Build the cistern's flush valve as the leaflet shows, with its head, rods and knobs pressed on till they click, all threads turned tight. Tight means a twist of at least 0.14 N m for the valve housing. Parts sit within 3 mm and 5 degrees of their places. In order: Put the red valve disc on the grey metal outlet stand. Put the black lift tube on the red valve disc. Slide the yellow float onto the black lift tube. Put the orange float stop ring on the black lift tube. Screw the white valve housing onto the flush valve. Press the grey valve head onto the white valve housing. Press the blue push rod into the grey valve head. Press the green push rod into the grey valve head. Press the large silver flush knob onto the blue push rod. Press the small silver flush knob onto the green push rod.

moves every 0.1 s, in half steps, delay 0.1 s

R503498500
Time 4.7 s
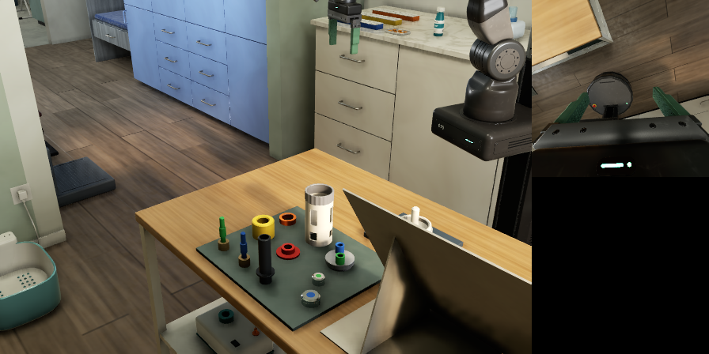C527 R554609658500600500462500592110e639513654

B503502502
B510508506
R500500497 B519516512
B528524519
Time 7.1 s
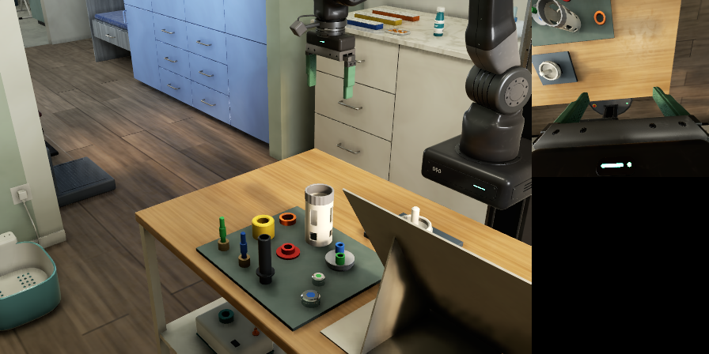C527 R534609562500600500440500580110e617513580

R484500455500506500500
R475500434500508500460
R468504414500510500460
R464510402500512500460
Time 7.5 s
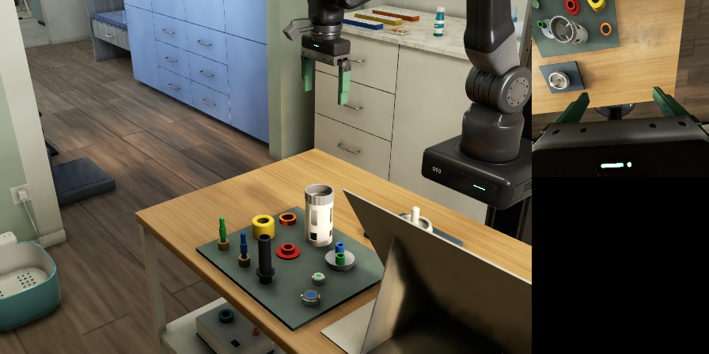C527 R530609551500600500444500583110e613514576

R460524393498512501460
R455540386498514501463
R454558385498514501500
R455570384498514501500
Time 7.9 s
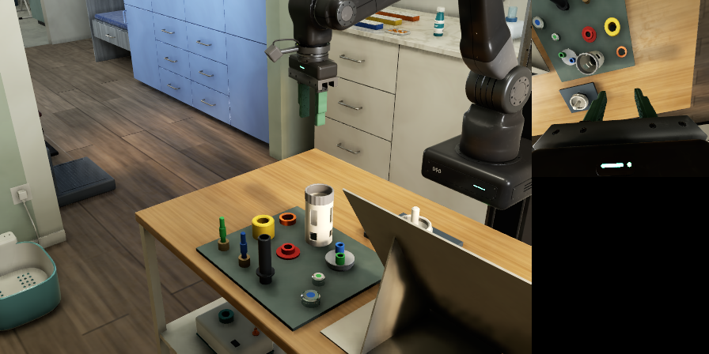C527 R520615527500600500453500588047e601521563

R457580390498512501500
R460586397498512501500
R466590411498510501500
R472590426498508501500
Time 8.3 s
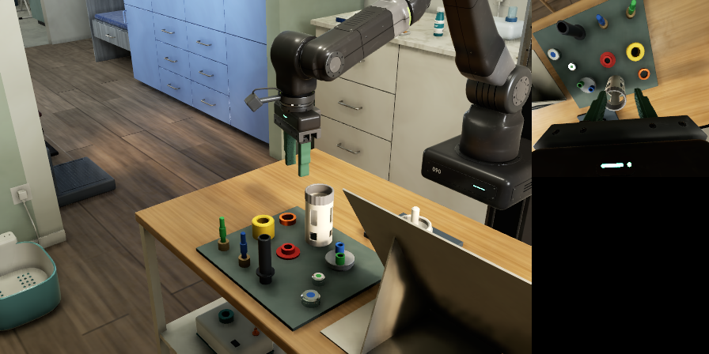C527 R512633504500600501461500592047e588535546

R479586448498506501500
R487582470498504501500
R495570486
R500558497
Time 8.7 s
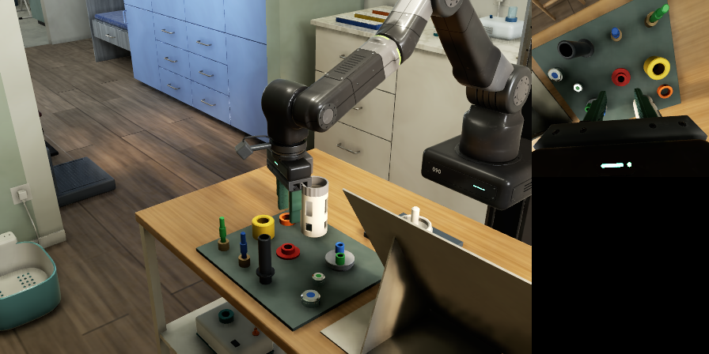C527 R508652494500600500465500594047e580549535

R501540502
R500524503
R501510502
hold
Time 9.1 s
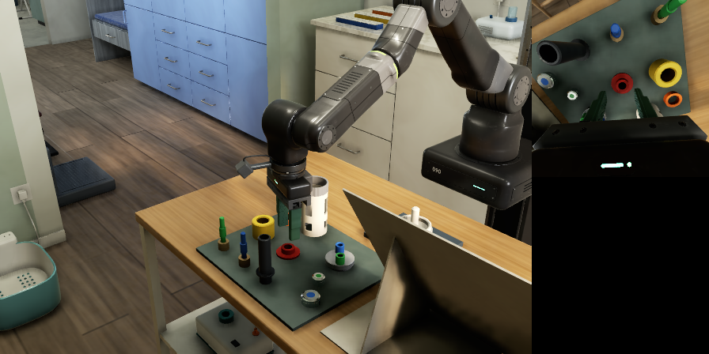C527 R508659494500600500465500594047e577553533

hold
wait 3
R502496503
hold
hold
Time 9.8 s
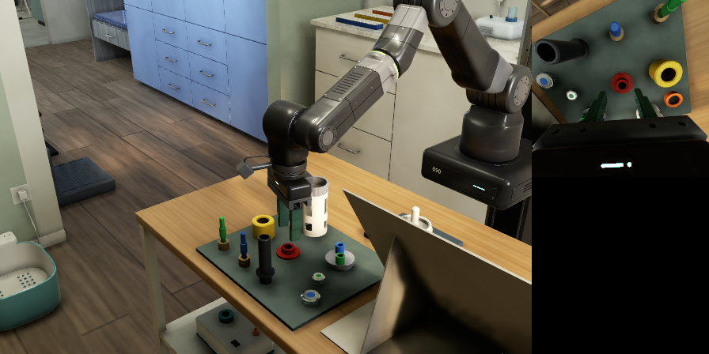C527 R508659494500600500465500594047e577553533

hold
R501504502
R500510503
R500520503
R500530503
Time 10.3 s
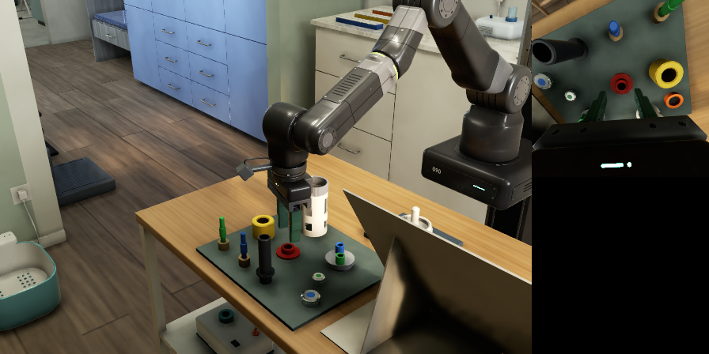C527 R508661494500600500465500594047e577553533

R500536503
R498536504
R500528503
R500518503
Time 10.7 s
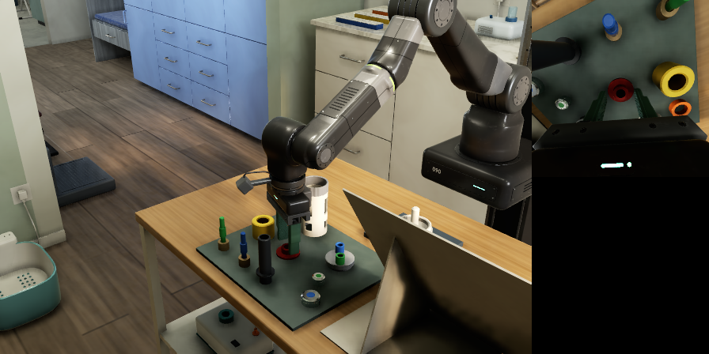C527 R507669495500600500465500594047e575557532

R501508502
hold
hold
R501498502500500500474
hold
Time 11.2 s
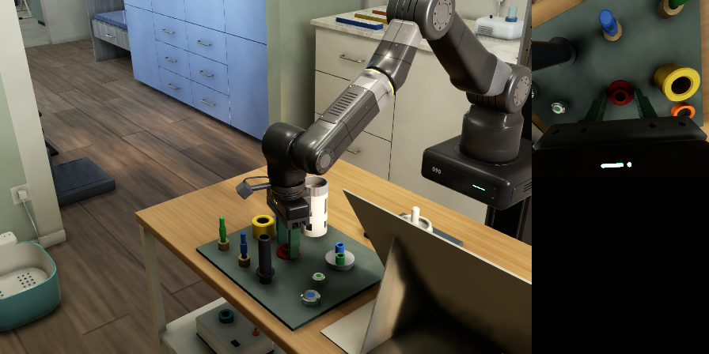C527 R507671495500600500465500594047e574559531

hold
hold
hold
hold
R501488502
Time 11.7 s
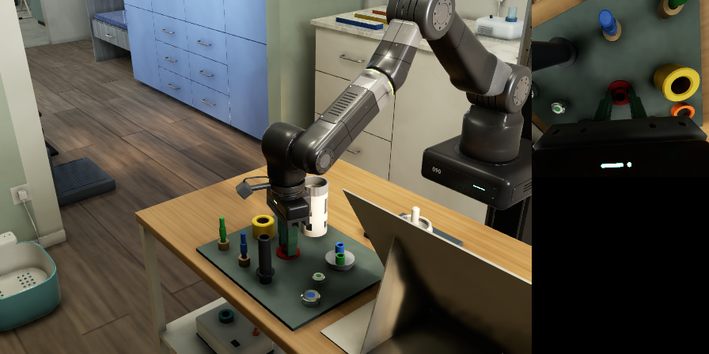C527 R507670495500600500465500594027e574559531

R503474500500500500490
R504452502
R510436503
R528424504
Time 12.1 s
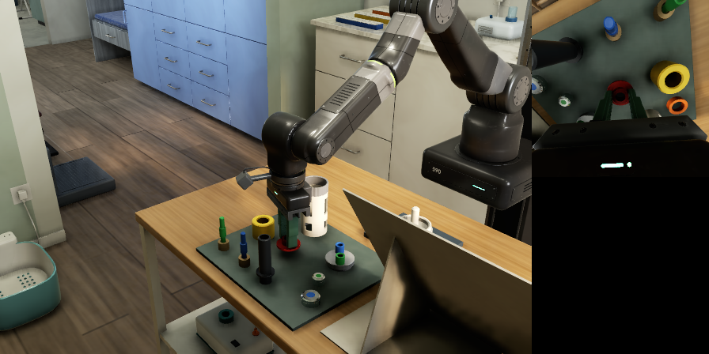C527 R507663495500600500465500594027e575556532

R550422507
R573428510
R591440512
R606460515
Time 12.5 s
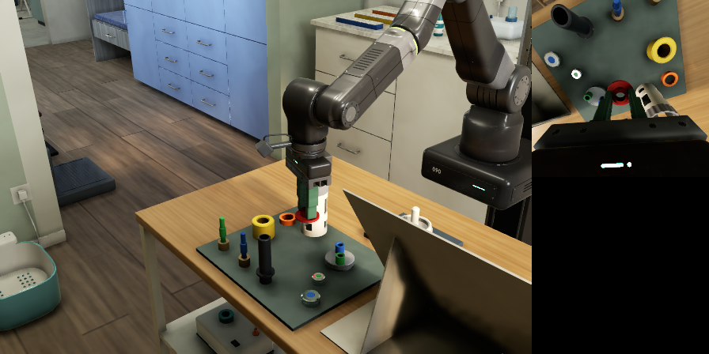C527 R519648496500600500465500594027e585543537

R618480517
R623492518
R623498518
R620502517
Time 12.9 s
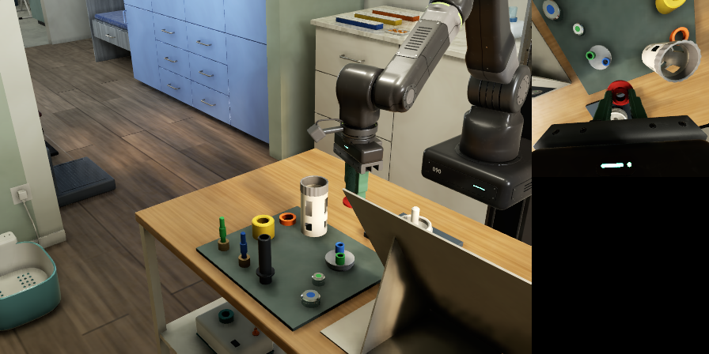C527 R544644500499600500465500594027e601529543

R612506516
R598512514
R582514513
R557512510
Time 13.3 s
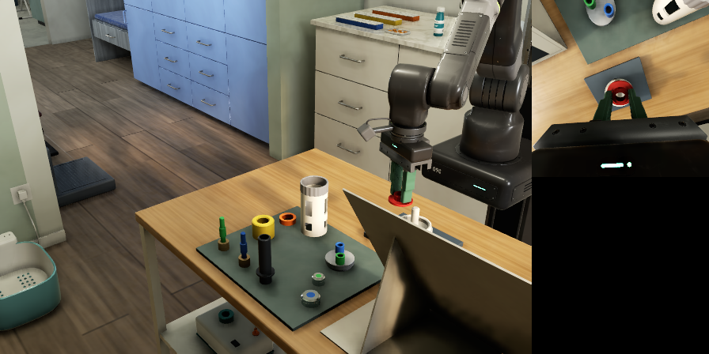C527 R567647503500600500465500594027e614522547

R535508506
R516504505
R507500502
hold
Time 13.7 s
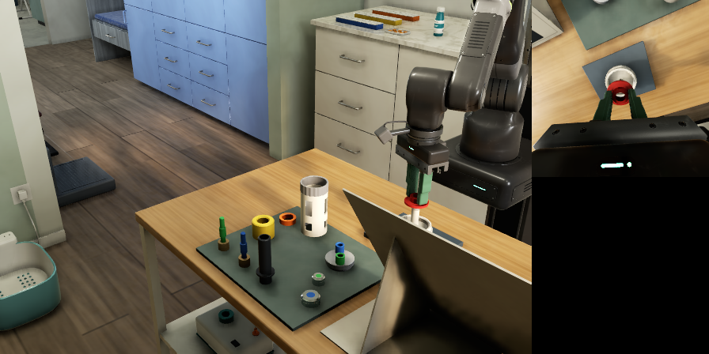C527 R574648504500600500465500594027e618521548

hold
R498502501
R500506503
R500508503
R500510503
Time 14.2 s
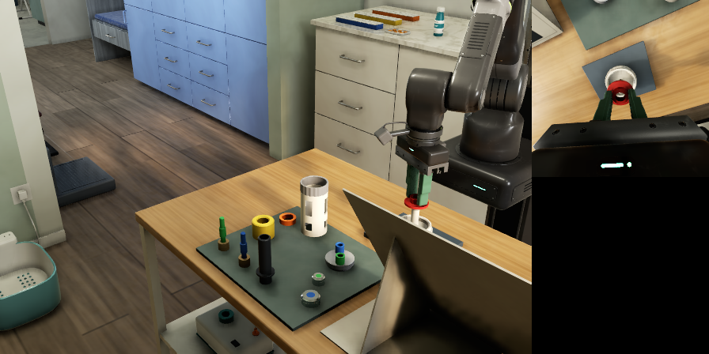C527 R573649504500600500465500594027e617521548

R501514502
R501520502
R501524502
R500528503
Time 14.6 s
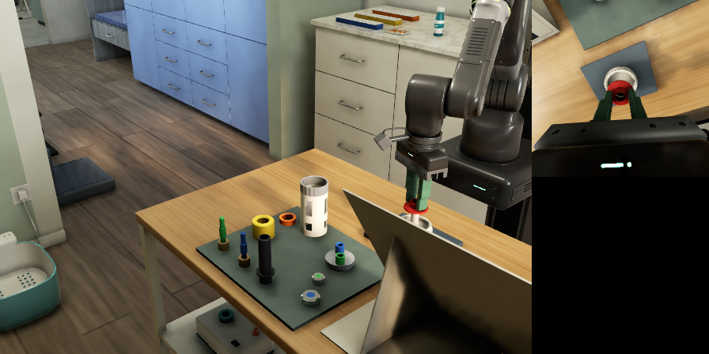C527 R573652504500600500465500594027e616523546

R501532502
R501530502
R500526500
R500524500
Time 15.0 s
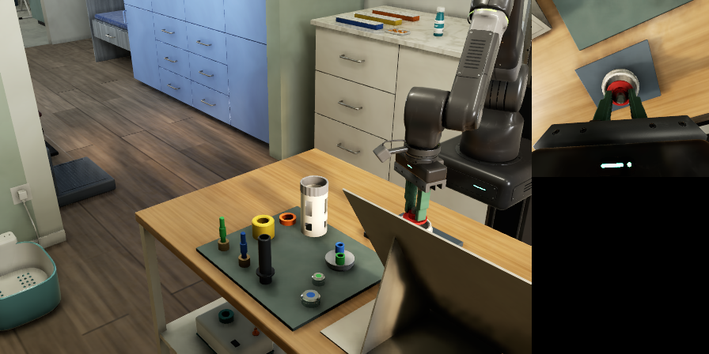C527 R574659505500600500465500594027e614525541

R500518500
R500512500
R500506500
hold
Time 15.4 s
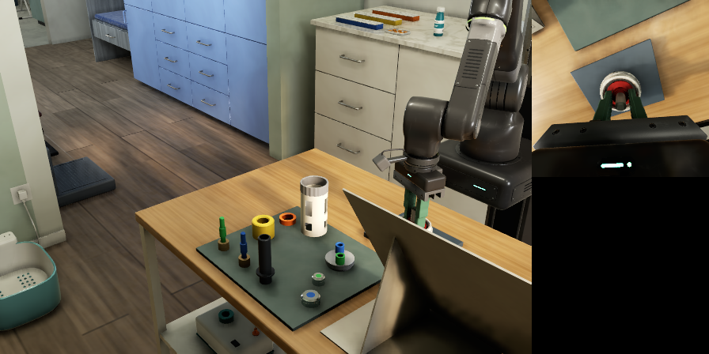C527 R573663505500600500465500594027e612527539

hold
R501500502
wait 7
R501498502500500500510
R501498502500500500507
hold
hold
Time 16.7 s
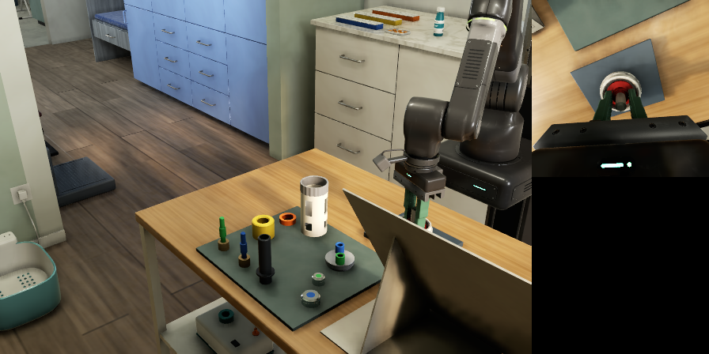C527 R574663505500600500465500594027e612527539

hold
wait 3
R498490501
R492478499500498500500
R477456492
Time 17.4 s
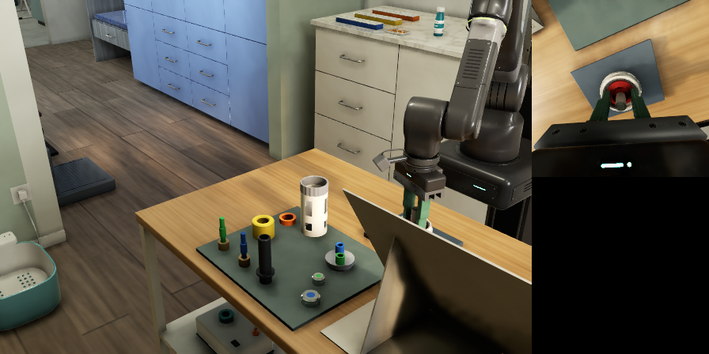C527 R573662504500600500465500594034e612527539

R462438486500498500509
R442428479500496500500
R426428471500496500500
R411436464500496500500
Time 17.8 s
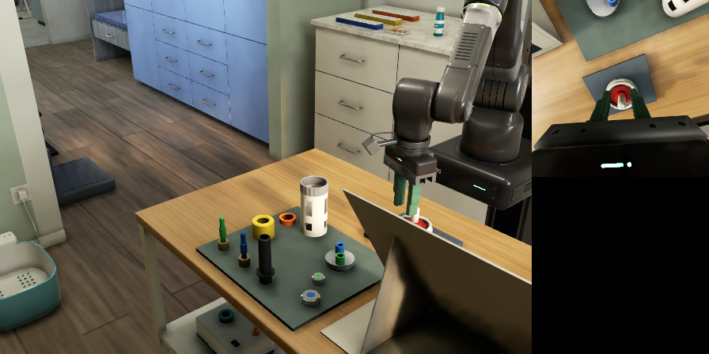C527 R565651501500600500462500593034e612525544

R404448462500494500500
R398470461500494500500
R397486460500494500500
R397498460500494500500
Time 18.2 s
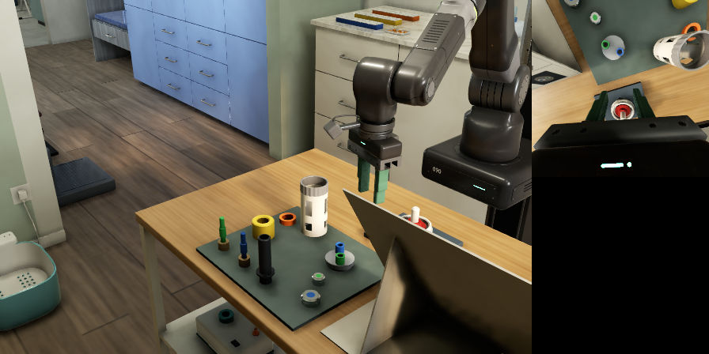C527 R545640493500600500459500591043e604529541

R397500460500494503500
R397502462500494503500
R398502461498494501500
R401504462498496501500
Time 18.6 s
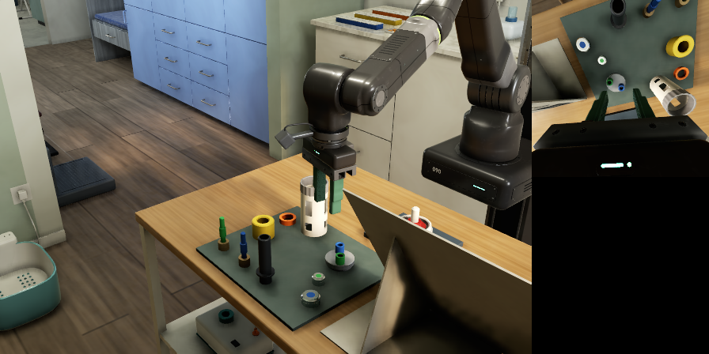C527 R523640483500600501455499589043e590542533

R408504464498496501500
R420504470498496501500
R434502475498496501500
R453500480
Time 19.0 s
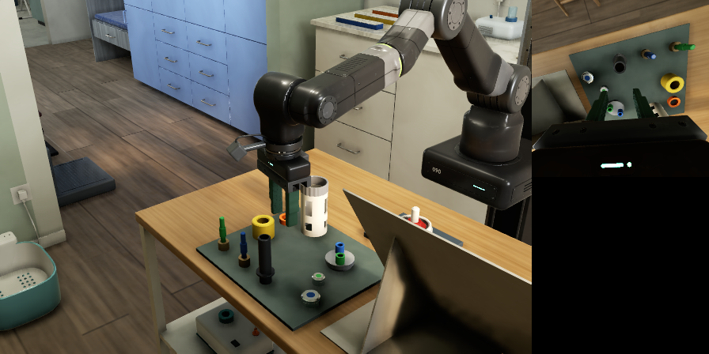C527 R503641475500600500452500588043e577560526

R472500489500498500500
R488498497
hold
R501498502
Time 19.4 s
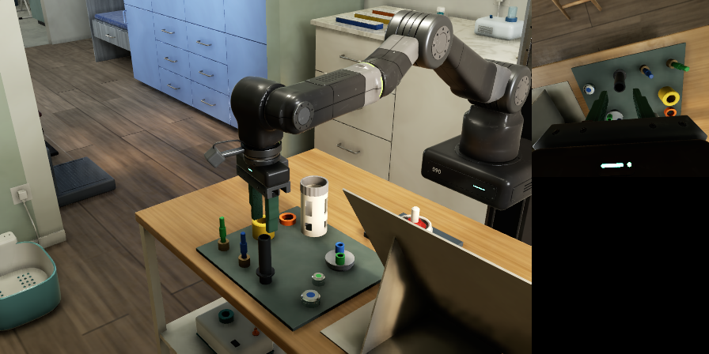C527 R496641472501600500450500587043e572570523

hold
hold
R503502500
R503508500
R501520502
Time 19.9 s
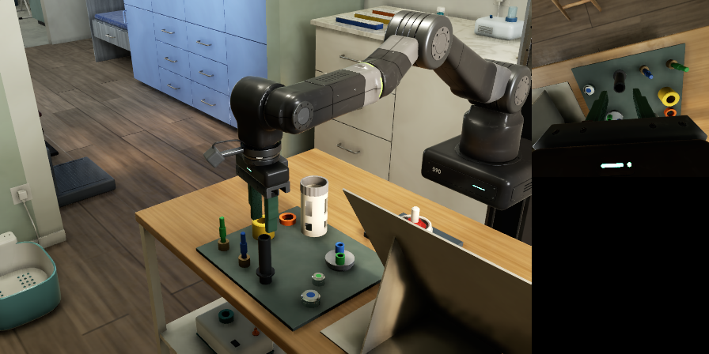C527 R496641472500600500450500587043e572571523

R500530500
R500540500
R502544499
R503544500
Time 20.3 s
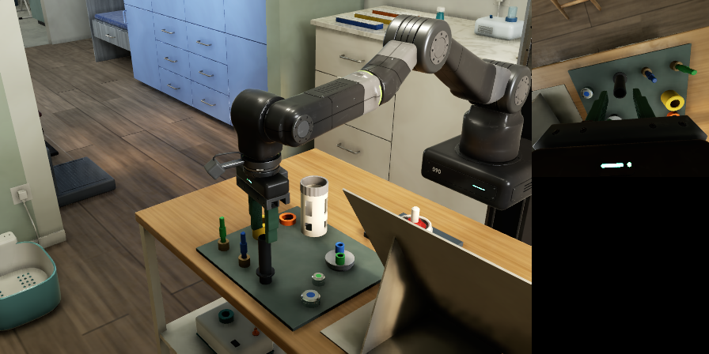C527 R495648472501600500450500587043e571573522

R501540502
R501530502
R500518500
R501508502
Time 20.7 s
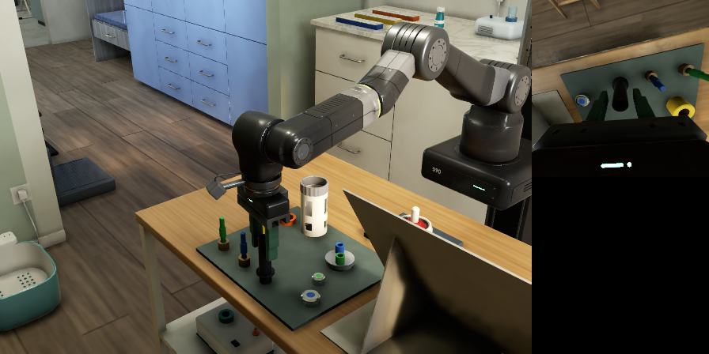C527 R495656472500600500450500587043e571576522

R501502502
hold
R501498502500500500474
hold
hold
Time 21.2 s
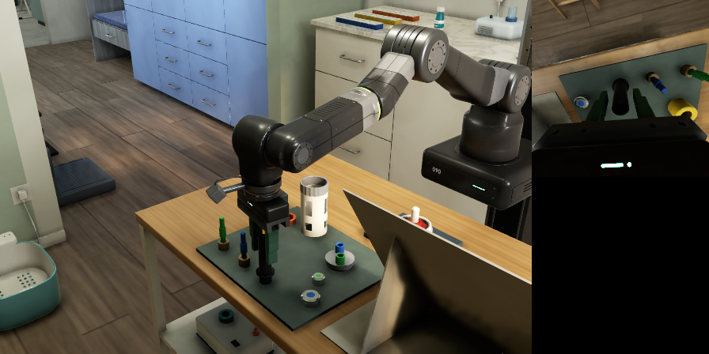C527 R495658472500600500450500587043e570576521

hold
hold
hold
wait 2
R501486502498500501490
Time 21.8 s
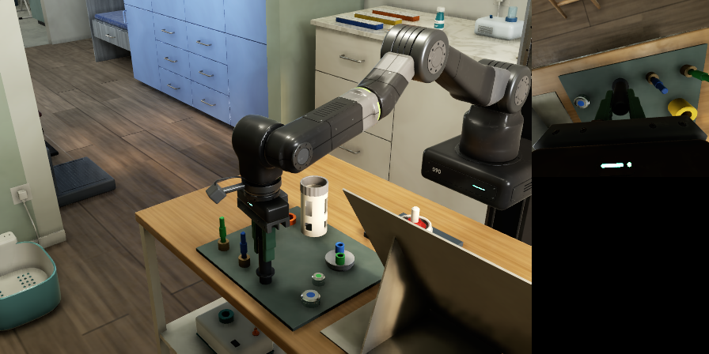C527 R495658472500600500450500587023e570576521

R504472502
R505452504
R511436504
R527424512
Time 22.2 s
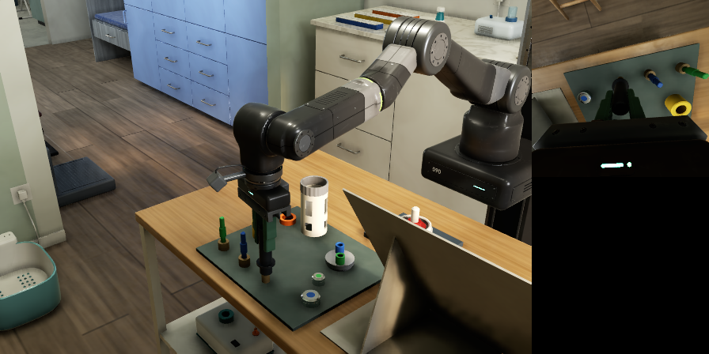C527 R496651472500600500450500587023e571573522

R547420520
R572424529
R590436537502500499500
R606458545
